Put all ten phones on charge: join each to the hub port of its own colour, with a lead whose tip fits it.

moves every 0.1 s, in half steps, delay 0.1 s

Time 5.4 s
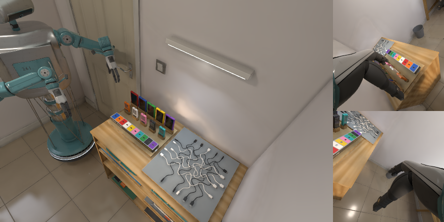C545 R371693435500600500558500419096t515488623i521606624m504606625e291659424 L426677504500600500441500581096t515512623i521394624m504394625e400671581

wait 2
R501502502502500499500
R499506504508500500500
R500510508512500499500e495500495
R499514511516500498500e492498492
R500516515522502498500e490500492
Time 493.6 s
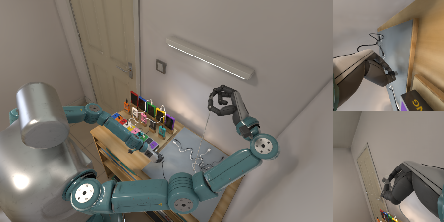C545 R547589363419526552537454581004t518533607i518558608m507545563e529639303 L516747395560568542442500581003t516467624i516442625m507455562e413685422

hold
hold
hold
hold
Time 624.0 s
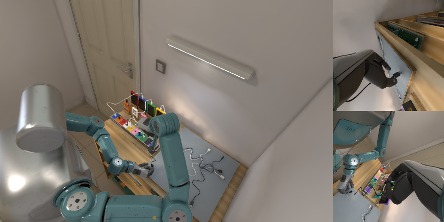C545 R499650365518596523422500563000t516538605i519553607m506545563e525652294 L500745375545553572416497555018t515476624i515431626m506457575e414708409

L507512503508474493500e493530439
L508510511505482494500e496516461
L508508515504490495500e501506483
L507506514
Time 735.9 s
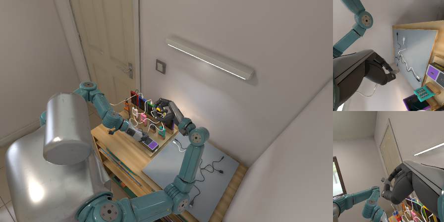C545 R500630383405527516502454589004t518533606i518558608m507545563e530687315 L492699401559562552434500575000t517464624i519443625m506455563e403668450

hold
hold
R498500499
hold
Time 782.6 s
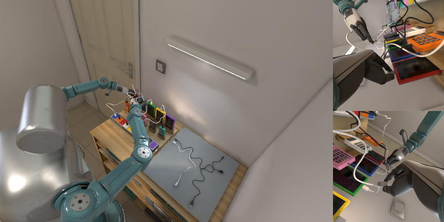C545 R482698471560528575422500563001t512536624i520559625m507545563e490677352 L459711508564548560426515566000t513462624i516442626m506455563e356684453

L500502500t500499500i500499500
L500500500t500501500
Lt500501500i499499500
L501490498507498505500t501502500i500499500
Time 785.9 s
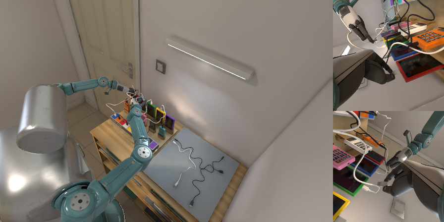C545 R482698471560528575422500563001t512536624i520559625m507545563e490677352 L459707507558547567422507562000t515463624i516443625m506456574e353679454

Lt504476489i505524489m500500497
L497510501500500500500t504477489i505524488m500500497
Lt504476489i505525488m500500497
Lt504476488i505525487m500500497
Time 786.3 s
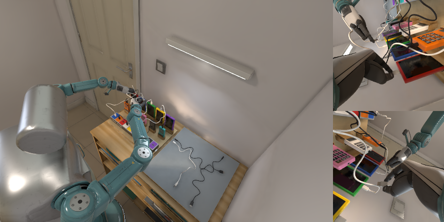C545 R482698471560528575422500563001t512536624i520559625m507545563e490677352 L459707507559546566422510562000t514458622i516445624m506456571e353679454

Lt504481492i504521490m500500497
L498512504t504482492i504521490m500500497
L498514506497500501500m500500497
L496518505496500498500t503485494i503518492m500500497
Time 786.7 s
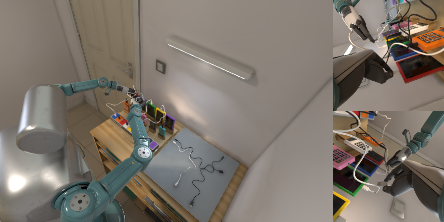C545 R482698471560528575422500563001t512536624i520559625m507545563e490677352 L459707507559546566423510562000t514455622i516446624m506456567e353680453

L496522505494500498500t503488495i503516493m500500497
L496524505496500498500t502492497i501513495m500499498
L500514506498500499500t504496498i499510496m500499498
Lt503498499i500508497
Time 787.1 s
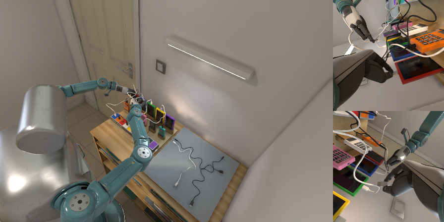C545 R482698471560528575422500563001t512536624i520559625m507545563e490677352 L458709507561546565423514563000t513454622i517445625m506455563e353682452

L500506506t503500500i501506498
Lt502499500m500500501
Lt502497499i501507497
L498502504t502500500i500504498m500500502
L500500500t501508502i499497500m500503504
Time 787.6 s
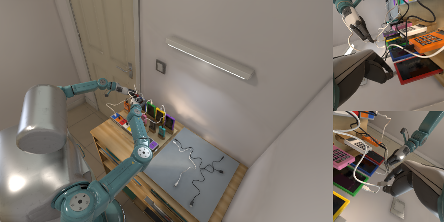C545 R482698471560528575422500563001t512536624i520559625m507545563e490677352 L458710507561546564423514563000t514456622i517445625m507455563e353682452

Lt501513502i499492501m500501509
L502498501t501513502i499491501m500501505
L504494500504500506500i499492501m500500503
L505488498508500512500i499497500m500500502
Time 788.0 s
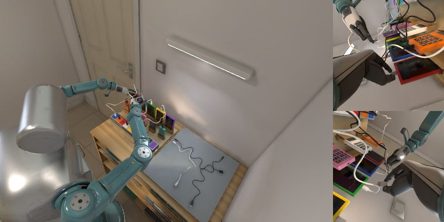C545 R482698471560528575422500563001t512536624i520559625m507545563e490677352 L458709507561546565423514562004t515467624i516439625m507457570e353682453

L505484498512500513500
L504484500512500513500i500501500m500500502
L502490501507500509500m500500502
hold
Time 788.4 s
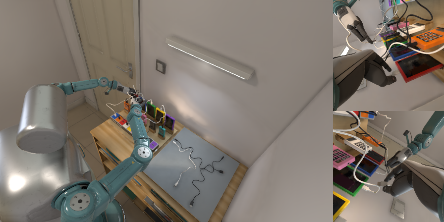C545 R482698471560528575422500563001t512536624i520559625m507545563e490677352 L459707507556546568422502563009t515470625i515436625m507457572e353677455

hold
hold
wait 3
L497496497t500501500i500498500
R500498500 L493490491
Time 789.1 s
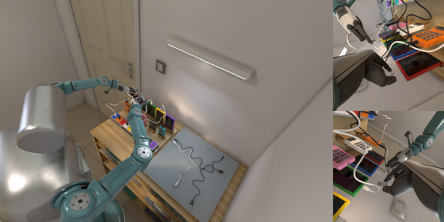C545 R482698471560528575422500563001t512536624i520559625m507545563e490677352 L459706507556547569422500563009t515470625i515436625m507457574e354676455

R498492499 L487478484
R499484497497500503500 L483466478499500502500
R496464494491500507500 L480450475496500505500
R492446492487500510500 L481438473493500506500
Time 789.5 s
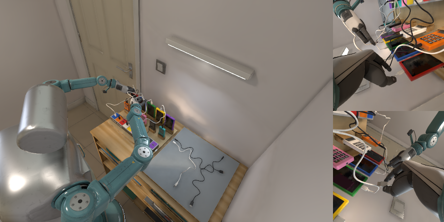C545 R482697471560529574422500563001t512536624i520559625m507545563e491675352 L457702504555547569422500563011t515471625i515435625m507457574e349672455

R491434490484500513500 L486434477493500506500e480460501
R493434491484500513500 L490440483493500506500
R496448494487500510500 L491454490494500504500
R495468496491500507500 L494472493
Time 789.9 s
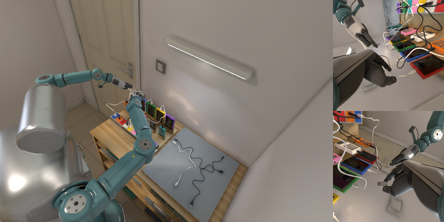C545 R480684469557542571422500563001t512536624i520559625m507545563e494660353 L453689499553553567422499562011t515471625i515435625m507457574e345664455

R497484497 L499486497497500501500
hold
hold
hold
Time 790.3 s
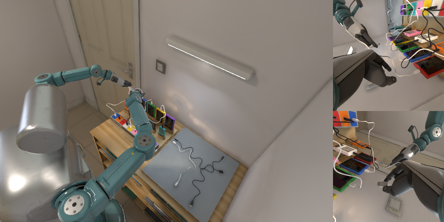C545 R479680468556546569422500563001t512536624i520559625m507545563e494654353 L452685498552555565422500562011t515471625i515435625m507457574e345663455

B500500501
B500500509
B500500523
B500501540
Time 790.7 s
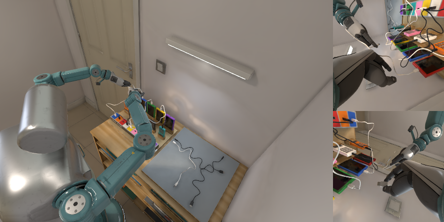C545 R477680470554546570421500561001t512536624i520559625m507545563e494655354 L450685499551555566421500561011t515471625i515435625m507457574e344663454

B499501553
B499501562
B500501567
B500501567
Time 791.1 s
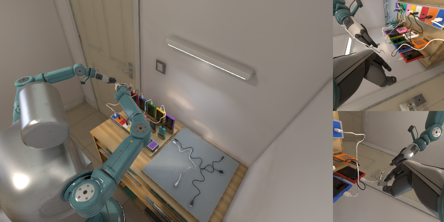C545 R451680481542546578412500547001t512536624i520559625m507545563e488655368 L419685506539555574412500547011t515471625i515435625m507457574e325663445

B500501562
B500501553
B500500541
B500500526
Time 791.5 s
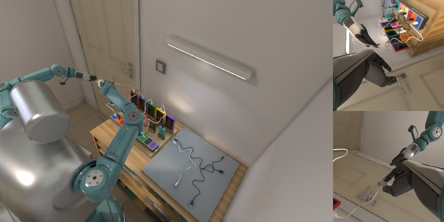C545 R423680489527546584405500531001t512536624i520559625m507545563e479655385 L387685507525555580405500530011t515471625i515435625m507457574e304663429

hold
hold
B500500500
hold
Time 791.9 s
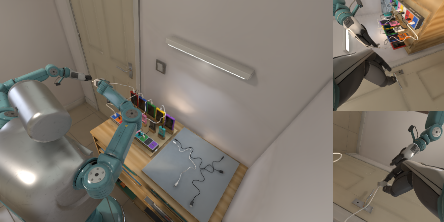C545 R418680489525546585404500528001t512536624i520559625m507545563e476655388 L382685506523555581404500527011t515471625i515435625m507457574e299663425

R501500499 L501500499
R507504496496502501500 L506502494500502500500
R516510490493506504500 L516506487500506500500
R526514483487510507500 L526510480500510500500
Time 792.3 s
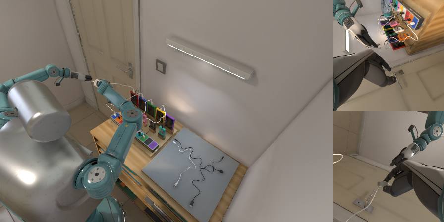C545 R419681489525548584404500529001t512536624i520559625m507545563e477655388 L382685506523555580404500528011t515471625i515435625m507457574e299663424

R535522476482514510500 L537514475500514500500
R547528471476516513500 L548518466500518500500
R553532468472518514500 L554520461500520500500
R557532466472520514500 L557522458500520500500
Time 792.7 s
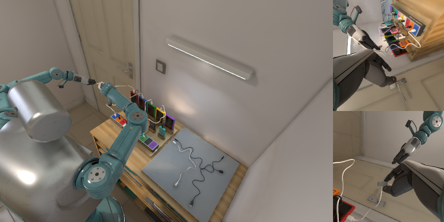C545 R427686483529562573408497539001t512536624i520559625m507545563e483656387 L391689499532555577408500539011t515471625i515435625m507457574e301665426

R558532465472520514500 L558522459500520500500
R558534465470520515500 L558522459500520500500
R555536465472520514500 L557522458500520500500
R550540465476518513500e534508480 L551526461501520499500
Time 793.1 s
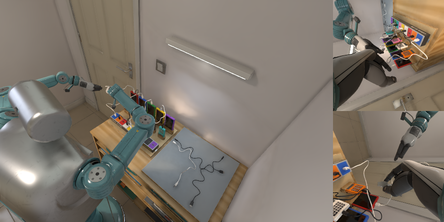C545 R440694475531578554415497552001t512536624i520559625m507545563e491658383 L404693490543554572414500552011t515471625i515435625m507457574e305669428

R540546463483516508500e533510482 L543530466503518497500
R524556462493512501500 L534536472506514494500
R506568460504508493500 L523544478509510492500e503522494
R486578457514506486500 L509550483513506490500
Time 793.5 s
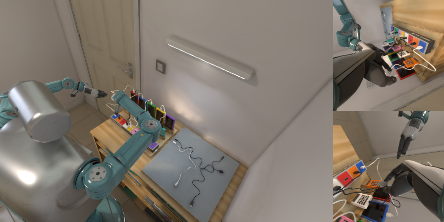C545 R447707465534583544421499562001t512536624i520559625m507545563e500663378 L413701483554550568422500562011t515471625i515435625m507457574e309675429

R475584457523502480500 L497556486514502489500
R476584467530498479500 L494558489516500487500
R483576480531498480500 L494558491517500486500
R494568491531496480500 L494558491517500486500
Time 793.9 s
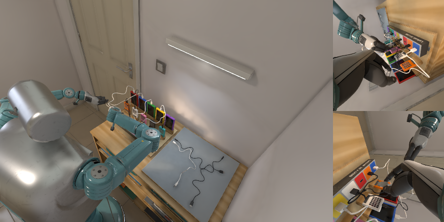C545 R443722459543570556421499562001t511536624i520559625m507545563e499674375 L413711481558538572422500563011t515471625i515435625m507457574e307681425

R501558501530494482500 L490556493517500489500
R508546509527494485500 L492548494514500492500
R510532510523494489500 L494538494510500493500
R508522506514494492500 L497526494509498494500
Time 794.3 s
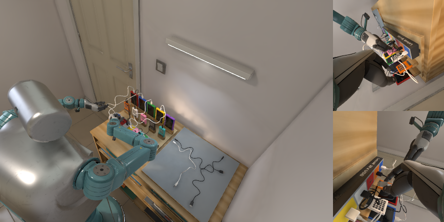C545 R444733460549552570419496559001t512536624i520559625m507545563e496688371 L412722479561526575422500563011t515471625i515435625m507457574e308695417

R506514503509496494500 L497516497
L499506501501500499500
hold
L500500500
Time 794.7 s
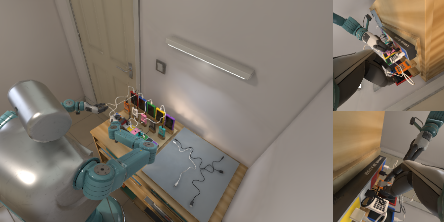C545 R445735461548546574418496556001t512536624i520559625m507545563e496692369 L411725479561522576422500563011t515471625i515435625m507457574e310701413

hold
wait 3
Rt506523491i500478490
R500498500t505520493i499481492
Rt505518494i499483493
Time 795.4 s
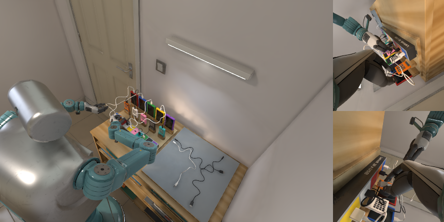C545 R445735461548546574418496556001t511536624i517559625m507545563e496692369 L411725479561523576422500563011t515471625i515435625m507457574e310701413

R501498501t505517494i501484494
R500498500t505517495i502485495
R500498500t504516495i502486495
hold
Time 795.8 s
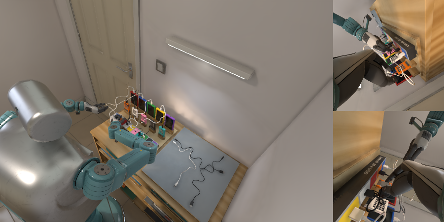C545 R445735461548546574418496556002t513535624i516560625m507545563e496692369 L411725479561523576422500563011t515471625i515435625m507457574e310701413

Rt504515495
Ri502486495
hold
Ri502487496
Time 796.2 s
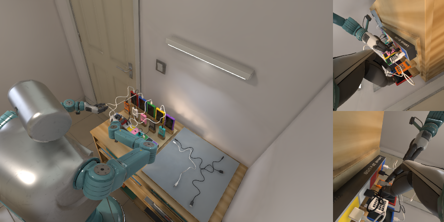C545 R445735461548546574418496556003t514535624i516560625m507545563e496692369 L411725479561523576422500563011t515471625i515435625m507457574e310701413

hold
R500502500501502501500
R499512499503506506500e493512499
R497522497504510510500e486522494
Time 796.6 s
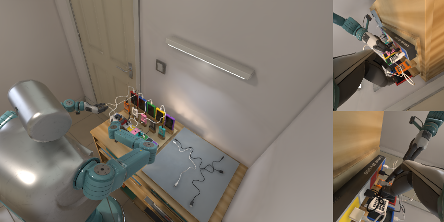C545 R445736461549546574419494558003t514535624i515561625m507545563e496693368 L411725479561523576422500563011t515471625i515435625m507457574e310701413

R499522499504508507500
R501514499504504504500
R501510499503500506500
R503508497504500507500
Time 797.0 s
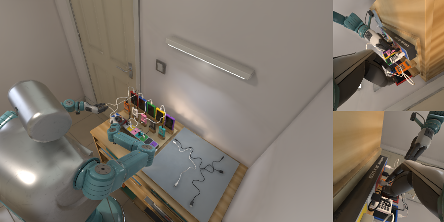C545 R445739460550546573421489561003t514535624i515561625m507545563e494696367 L411725479561522576422500563011t515471625i515435625m507457574e310701413

hold
R501506499501500501500
hold
hold
